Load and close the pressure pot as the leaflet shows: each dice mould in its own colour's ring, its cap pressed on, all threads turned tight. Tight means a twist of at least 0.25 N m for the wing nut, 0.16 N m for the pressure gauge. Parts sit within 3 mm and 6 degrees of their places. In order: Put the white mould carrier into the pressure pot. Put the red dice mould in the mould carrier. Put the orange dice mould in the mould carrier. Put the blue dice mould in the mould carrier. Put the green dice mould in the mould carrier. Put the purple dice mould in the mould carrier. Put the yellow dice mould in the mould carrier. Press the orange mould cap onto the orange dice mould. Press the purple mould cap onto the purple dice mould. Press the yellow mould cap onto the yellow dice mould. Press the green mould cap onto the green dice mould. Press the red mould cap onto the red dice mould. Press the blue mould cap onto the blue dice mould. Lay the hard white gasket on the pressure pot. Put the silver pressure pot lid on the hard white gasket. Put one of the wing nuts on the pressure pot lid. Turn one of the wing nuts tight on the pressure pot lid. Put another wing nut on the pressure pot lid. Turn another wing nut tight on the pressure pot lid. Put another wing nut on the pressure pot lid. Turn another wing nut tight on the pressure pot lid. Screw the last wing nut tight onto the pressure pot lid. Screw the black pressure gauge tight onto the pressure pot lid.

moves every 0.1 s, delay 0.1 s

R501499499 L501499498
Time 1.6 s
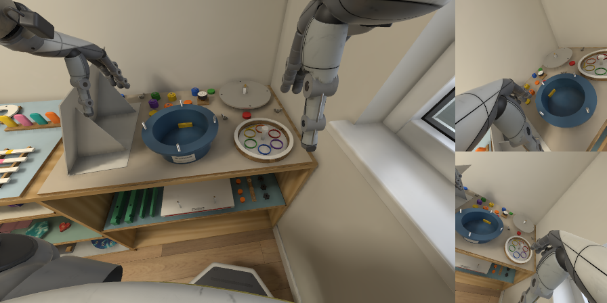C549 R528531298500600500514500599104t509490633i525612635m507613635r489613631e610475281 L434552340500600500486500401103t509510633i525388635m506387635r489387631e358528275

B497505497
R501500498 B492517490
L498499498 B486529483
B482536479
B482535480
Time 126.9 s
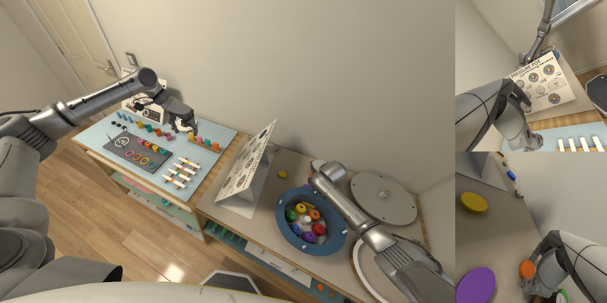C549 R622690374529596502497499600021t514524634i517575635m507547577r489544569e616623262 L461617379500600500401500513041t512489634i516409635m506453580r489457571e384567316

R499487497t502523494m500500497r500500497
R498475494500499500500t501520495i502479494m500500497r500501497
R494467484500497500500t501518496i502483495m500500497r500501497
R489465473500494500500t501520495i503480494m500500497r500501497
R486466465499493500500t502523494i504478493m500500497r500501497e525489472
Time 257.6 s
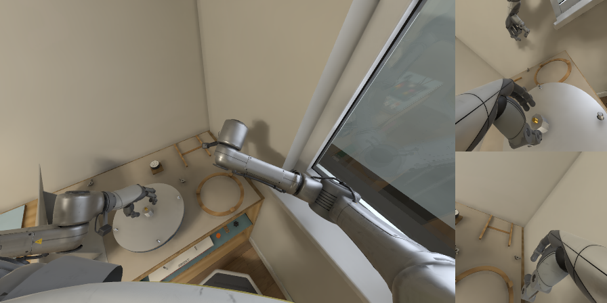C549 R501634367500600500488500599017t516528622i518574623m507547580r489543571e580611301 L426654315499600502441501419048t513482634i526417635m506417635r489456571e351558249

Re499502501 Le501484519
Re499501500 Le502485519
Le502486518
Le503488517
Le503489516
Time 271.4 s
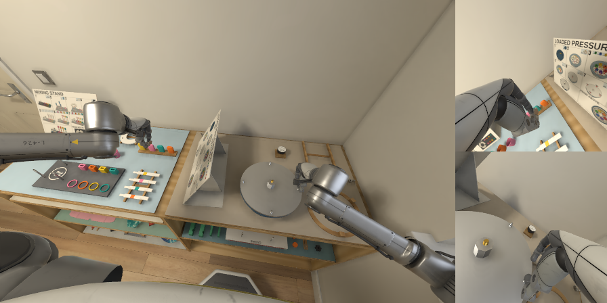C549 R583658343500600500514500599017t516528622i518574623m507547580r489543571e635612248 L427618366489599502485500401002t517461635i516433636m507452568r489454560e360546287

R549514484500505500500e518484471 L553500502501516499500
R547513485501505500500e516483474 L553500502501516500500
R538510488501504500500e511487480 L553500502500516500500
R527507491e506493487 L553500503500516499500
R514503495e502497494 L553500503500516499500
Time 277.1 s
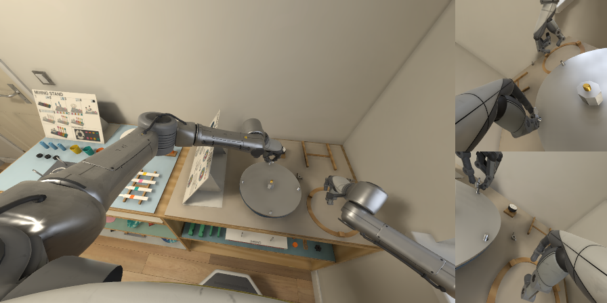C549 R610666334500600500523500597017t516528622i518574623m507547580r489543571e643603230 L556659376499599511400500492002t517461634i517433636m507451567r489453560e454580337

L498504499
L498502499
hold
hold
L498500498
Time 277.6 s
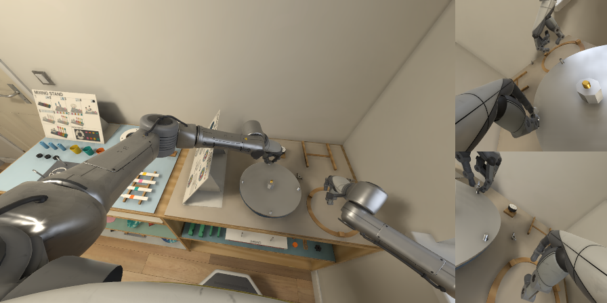C549 R610666334500600500523500597017t516528622i518574623m507547580r489543571e643603230 L556661376499599511400500491002t517461634i517433636m507451567r489453560e454581337

L498502498
L498504499
L499504499
L499502498
L498500498
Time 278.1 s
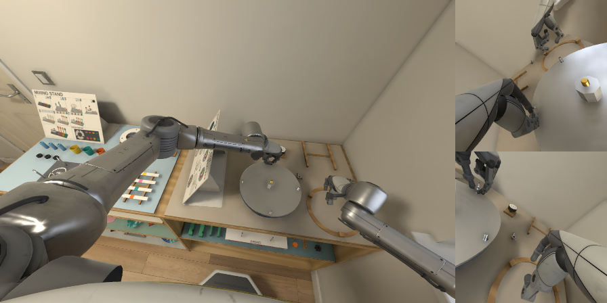C549 R610666334500600500523500597017t516528622i518574623m507547580r489543571e643603230 L556663376500599511400500492002t517460634i517432636m507451567r489453560e455582336

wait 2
Lt501494498i501507498
L498499499t500499500i500502500
L500496500498500500500t500501500i500499500
L501494500496500500500
L499494498495500500500t500501500e507491503
L496495495495500500500i500499500
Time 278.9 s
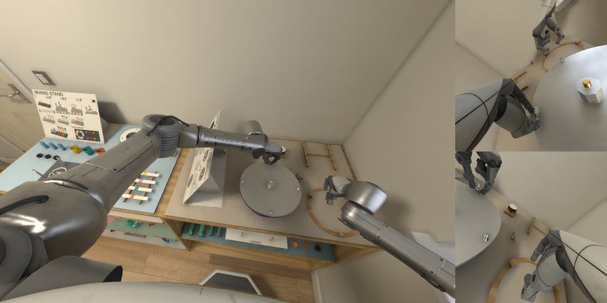C549 R610666334500600500523500597017t516528622i518574623m507547580r489543571e643603230 L556662376499600508400500491005t516462634i517431636m507451567r489453560e456581337

L494496494495500499500t500503500i500496500
L494497494496500499500t499508500i500493499m500501505r500502504
L495498496497500500500t498512500i500491499m500501506r500501505
Lt498511500m500500506r500501506
Li500498500m500500507r500501506
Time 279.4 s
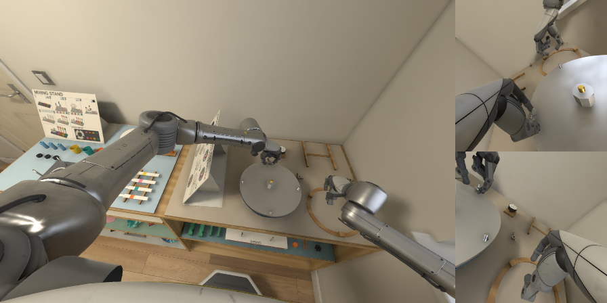C549 R610666334500600500523500597017t516528622i518574623m507547580r489543571e644603230 L554661374500600500400500491015t515470634i517423635m507452571r489455564e455579338

Lm500500506r500501505
L497499498m500501505r500501504
L490499490501496500500t500501500
L483500484501492500500
L478500490500491500500i500502500
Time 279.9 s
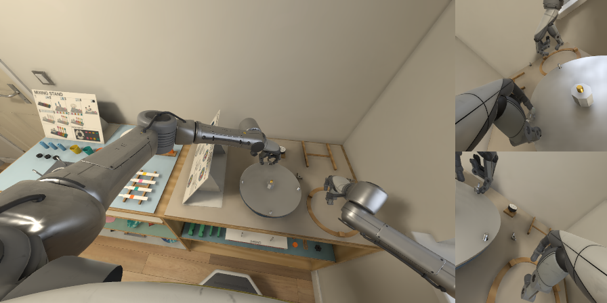C549 R610666334500600500523500597017t516528622i518574623m507547580r489543571e643603230 L552661372500600500401500489024t514477634i516420635m507453580r489456571e452579338

L476500502499490500500
L483500515500490500500i500506499
L494500522500490500500i500507499
L509500521500490500500i499505499e519502499
L520500513500490500500e526504498
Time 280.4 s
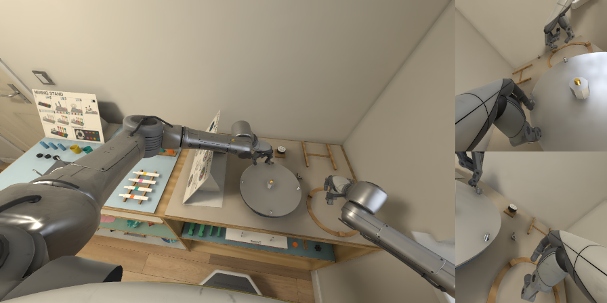C549 R610666334500600500523500597017t516528622i518574623m507547580r489543571e644603230 L545661376500600500404500472022t514477634i517424635m507453580r489456571e444582337

L525500499501490500500i498497501
L523500485501490500500i499494501
L512499474501491500500i499494501
L500499469501491500500i500495501
L487499475500491499500i500498501
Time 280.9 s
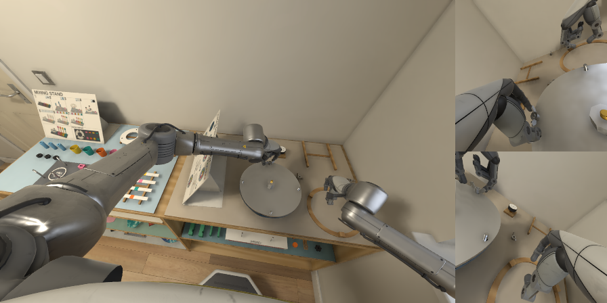C549 R610666334500600500523500597017t516528622i518574623m507547580r489543571e643603229 L555661374499600500411499454023t514477634i515422635m507453580r489456571e451588334

L477500484500491499500i501501500
L475500498500491500500i501504499
L479500512500490501500i501507499
L491501520500490501500i500508499
L503501524500490500500
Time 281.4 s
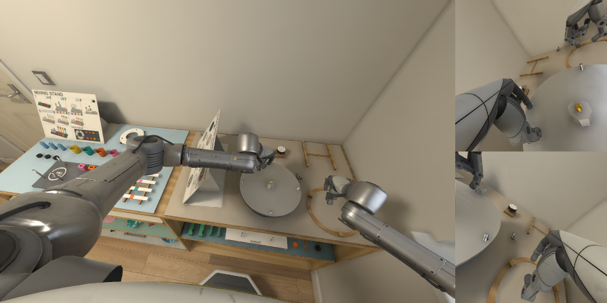C549 R610666334500600500523500597017t516528622i518574623m507547580r489543571e644603230 L547661370500600500420500439025t514477634i517419636m507453580r489456571e442595330

L516500517500490500500e528500500
L524500506500490500500
L525499490501490500500i499495501
L519499477501491500500i499495501
L507498471501491500500i499495501
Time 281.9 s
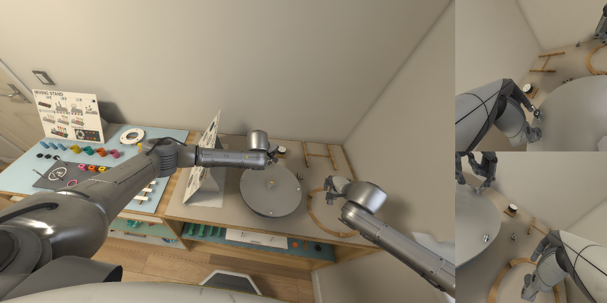C549 R610666334500600500523500597017t516528622i518574623m507547580r489543571e643603229 L555662375500600499433500425022t514477634i516425635m507453580r489456571e454597328

L494499472500491500500
L482500481500491500500i501502499e488510494
L476500492500490500500i502506499e484506497
L477500507500490501500i501508499
L485500519500490501500i500507499
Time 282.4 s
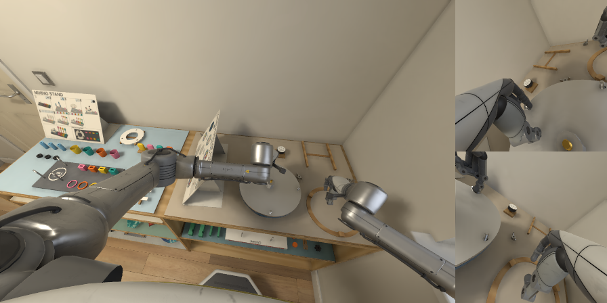C549 R610666334500600500523500597017t516528622i518574623m507547580r489543571e643603230 L551662366501600500448500415026t514477634i517416636m507453580r489456571e450604325

L499500523500490500500i499503500
L512500521500490500500i498499500
L523500510500490500500i498496501
L527499497500491500500i498494501
L522499483501491500500i499494501
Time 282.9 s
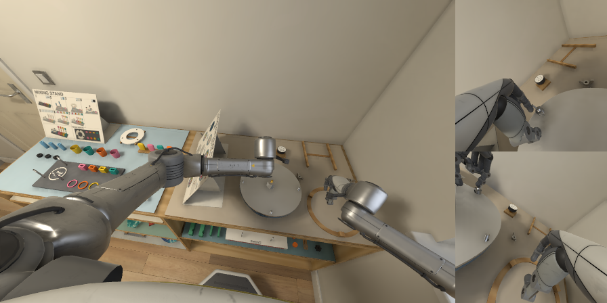C549 R611666334500600500523500597017t516528622i518574623m507547580r489543571e644603230 L554662375500600499464499407021t514477634i516426635m507453580r489456571e459603324

L513498474501491500500i500496500e518506491
L499498472501491500500
L486499477500491500500i501503500
L478500489500491500500i501506500
L476500503500490501500i501508499
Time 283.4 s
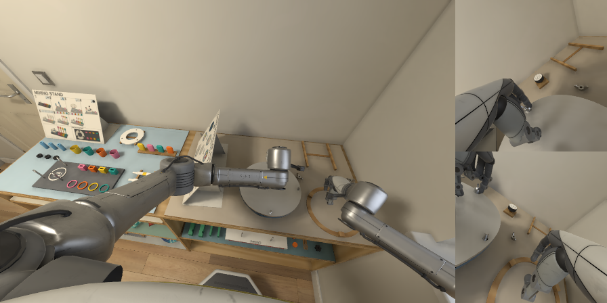C549 R610666334500600500523500597017t516528622i518574623m507547580r489543571e643603230 L557662365500600500481500402027t514477634i516415636m507453580r489456571e464608319

L482500516500490501500i500507499
L492500524499490500500i499502500
L508500523499490500500i498498500e527489502
L521500516500490500500i498495501e539487499
L527499503501490500500i499494501e542490493
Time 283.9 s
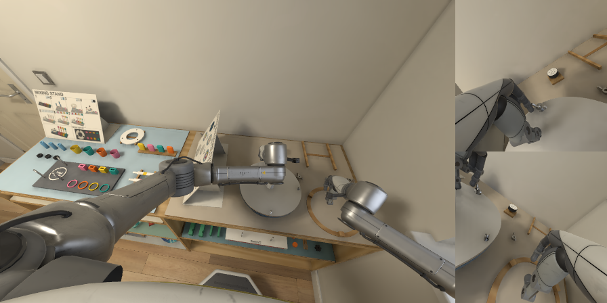C549 R610666334500600500523500597017t516528622i518574623m507547580r489543571e644603230 L553662373500600499500499400020t514477634i517427635m507453580r489456571e467607320

R500499499 L526498490501491500500i500494501e537490493
L517498478501491500500e523492496
L505497474501491500500e510495499
L491498478500491500500e498498503
L482499487500491500500i501506499e491501504
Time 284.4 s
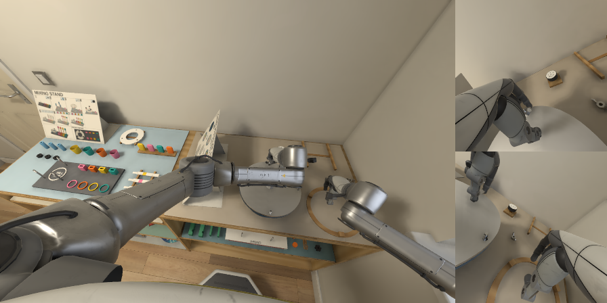C549 R610666334500600500523500597017t516528622i518574623m507547580r489543571e643603230 L562662368500600500518500402026t514477634i516415636m507453580r489456571e480603317

L484500494i500507499e494502501
Le499501499
Li498504499
Li498501500
L497498500t500499500
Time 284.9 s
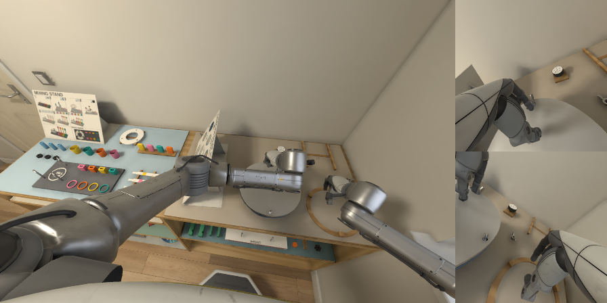C549 R610666334500600500523500597017t516528622i518574623m507547580r489543571e643603230 L558662365500600500525500403022t514477634i518424635m507453580r489456571e477604318

L496491503t501495500i499502501
L496485508i499503500
L494489521t501495500i499502500
L494498530t501496500i500503500
L496508523t501496500
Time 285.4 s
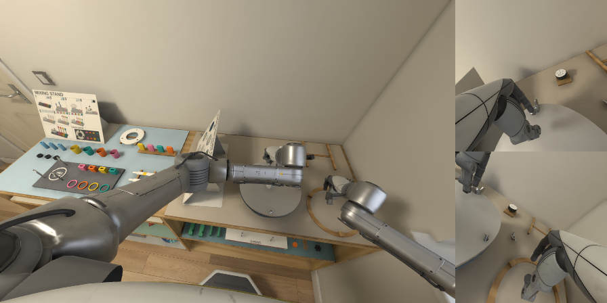C549 R610666334500600500523500597017t516528622i518574623m507547580r489543571e643603230 L557659370500600500526500403015t515472634i517428635m507453580r489456571e477602320

L498513509
L499508500t500493499i500506499m500500497r500500498
Lt500499500i499500500m500499500r500501500
L498499499t500497499i500502499r500501500
Lt500502501i500497501m500500502r500500501
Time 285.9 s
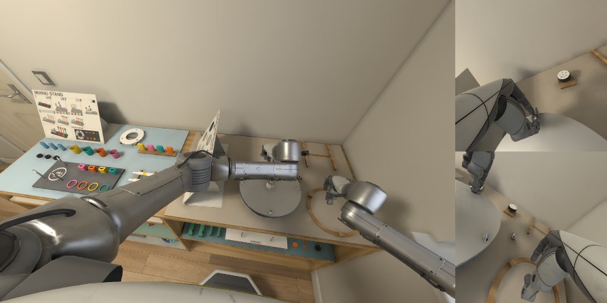C549 R610666334500600500523500597017t516528622i518574623m507547580r489543571e643603230 L556663376500600500526500403006t516466634i517433635m507453578r489457570e478601320

L499500499500502500500i500498501
L499500499500516500500e485496509
L498499499500531500500
L497498499500538499500
L497498499500538499500e466490516
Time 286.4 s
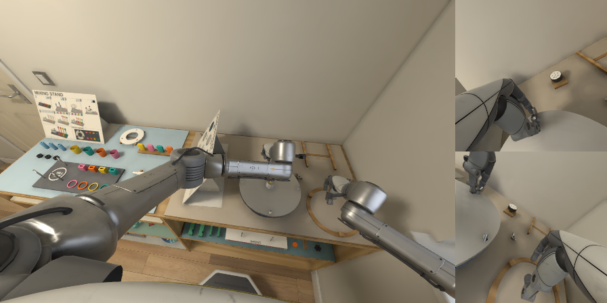C549 R610666334500600500523500597017t516528622i518574623m507547580r489543571e643603230 L556663376499600500502500400010t515468635i517430636m507453580r489457571e471600323

L498498499500533499500t500499499
L498498500499527499500t500500499i500502499
L498498500499524499500
L498498500500524499500e488486510
L498498500500524499500
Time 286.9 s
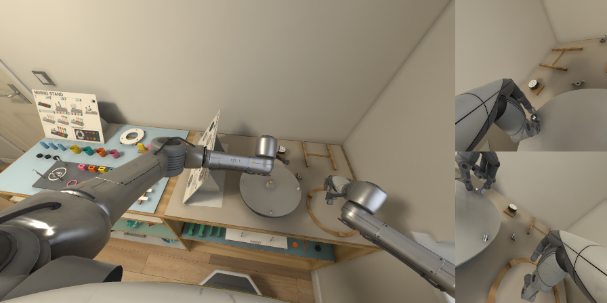C549 R610666334500600500523500597017t516528622i518574623m507547580r489543571e643603230 L556663376500600500448500415011t515468634i516430636m507453580r489457571e458595330

L498497500500524500500t500497499i501504499m500500499
L498497500500523500500t500493499i501508498m500500497r500499497
L498498500500523499500t501492498i502510497m500500496r500500497
L498498499499524499500t500493499r500500497
L499498499499525500500t500493498m500500497r500500497
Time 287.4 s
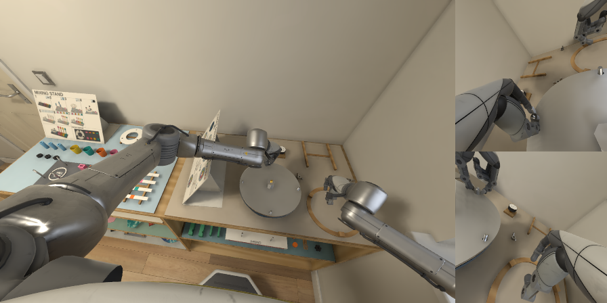C549 R610666334500600500523500597017t516528622i518574623m507547580r489543571e643603230 L556663376500600500417500444010t516467634i516429635m507453578r489456569e454586335

L499498499500525500500t500494498m500500497r500500497e517464512
L499497499500523500500
L499497499500517500500t500494499m500500497r500499497
L500497499500512500500
L499497499500510500500t500493499m500500497r500499497
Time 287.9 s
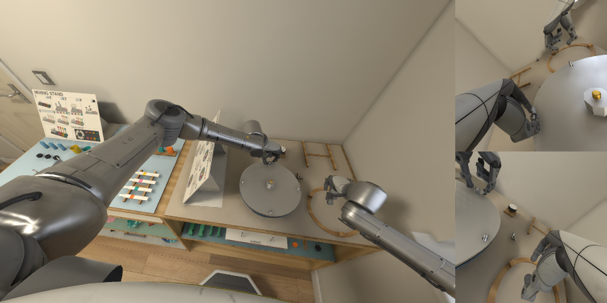C549 R610666334500600500523500597017t516528622i518574623m507547580r489543571e643603230 L556663376500600500402500480010t516467634i516429635m507453573r489456565e460572339

L499497499500510500500t500493498m500500497r500499497
L499499499500497500500
Lt500494498m500499498r500499499
hold
Lt500493498i501509498m500499498
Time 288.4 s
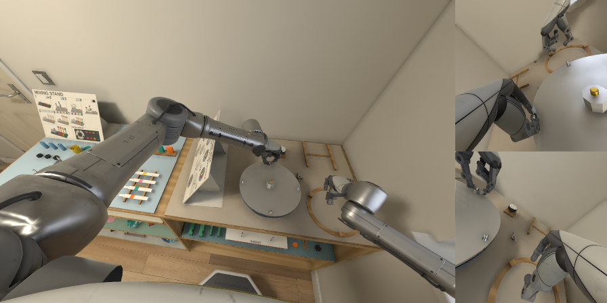C549 R610666334500600500523500597017t516528622i518574623m507547580r489543571e643603230 L556663376500600499402500483009t516467634i516430635m507452569r489454561e461571340

Lt500493498
Lt500493498
Lt500493498
Lt500493498
L498499499500494500500t500496499i501506499m499500502r500500501e498503499
L498499498500485500500t499502500i500499500m499501505r500502505
L498493498500486500500t499509501i500492501m500502510r500501506
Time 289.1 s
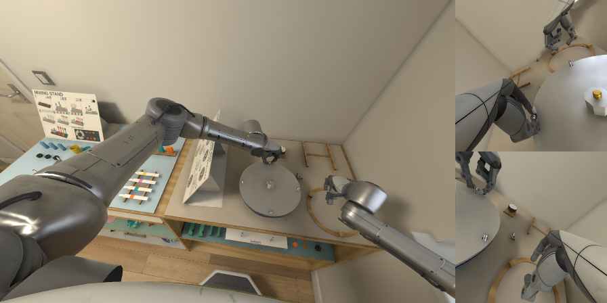C549 R610666334500600500523500597017t516528622i518574623m507547580r489543571e643603230 L556663376500600499403499476009t516467633i516431635m507452568r489454561e460571339

L499485497t498510501i500490501m500501506r500503508
L499481497i500493500m500500503r500501506
L499483498m500500502
L499488498m500500505
hold
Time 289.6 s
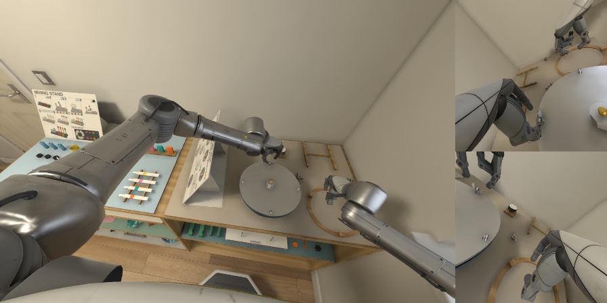C549 R610666334500600500523500597017t516528622i518574623m507547580r489543571e643603230 L556656376500600499406500467023t514477634i516421635m507453577r489457571e456570340

hold
L499499499i500501500
hold
B501504494
B502513480
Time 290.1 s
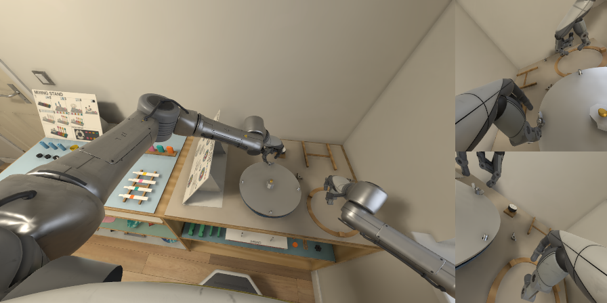C549 R610666334500600500523500597017t516528622i518574623m507547580r489543571e643603230 L556656376500600499406499467023t514477634i516421635m507453580r489456571e456569340

B505523463
B507532449
B509538441
B510542436
B509541436
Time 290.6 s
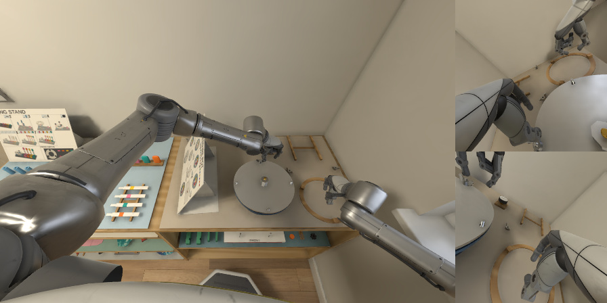C549 R610666334500600500523500597017t516528622i518574623m507547580r489543571e645603233 L555655376500600499406500467023t514477634i517421635m507453580r489456571e455569339

B508535444
L501499498501500500500 B506527456
B504518471
hold
hold
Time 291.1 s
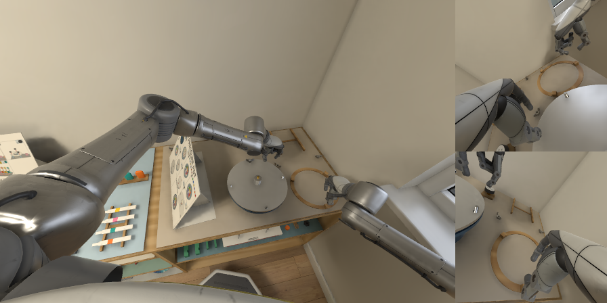C549 R611666334500600500523500597017t516528622i518574623m507547580r489543571e645603230 L556655376500600500406500467023t514477634i517421635m507453580r489456571e457569340

hold
hold
hold
hold
hold
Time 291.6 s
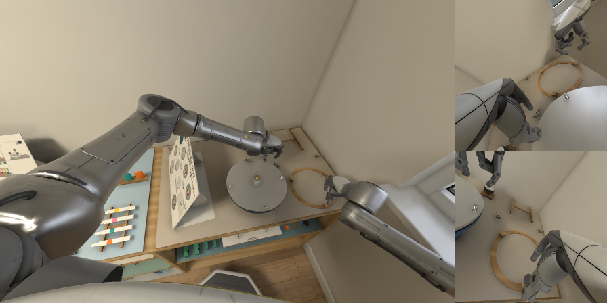C549 R610666334500600500523500597017t516528622i518574623m507547580r489543571e643603230 L556656376500600500406500467023t514477634i517421635m507453580r489456571e455569341

hold
hold
hold
Le499513497
Le494524493
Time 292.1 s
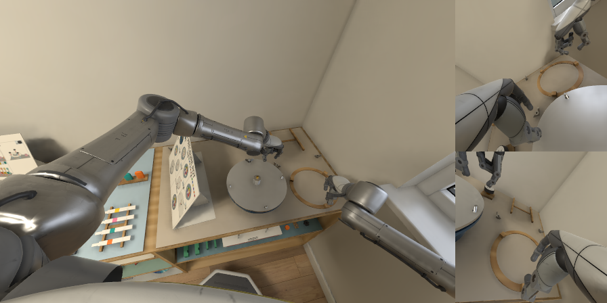C549 R610666334500600500523500597017t516528622i518574623m507547580r489543571e643603230 L556655376500600500406500467023t514477634i517421635m507453580r489456571e455569340

Le495528491
Le497529490
Le500524491
hold
hold
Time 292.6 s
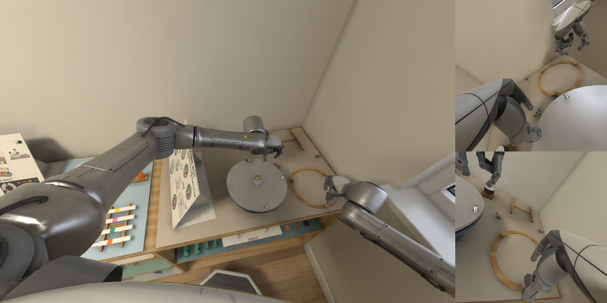C549 R610666334500600500523500597017t516528622i518574623m507547580r489543571e644603230 L556656376500600500406500467023t514477634i517421635m507453580r489456571e452583336

hold
hold
L487494506500497500500t501498500i500502500
L475489513501494500500t500495499i500504499m500500499
L464485519501492500500t500498500i499501500m500499500
L457483523501490500500t500498500i500501500
